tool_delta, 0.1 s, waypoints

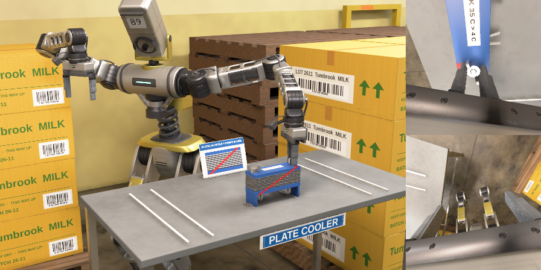R -448 330 1879, 0 100 0, -85 0 52, 110. L 293 534 1701, 0 100 0, -21 0 98, 21. Base. Camera 658, 0 25 97, 100 2 0

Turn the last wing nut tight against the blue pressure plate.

R500500500 L500500499500500513487
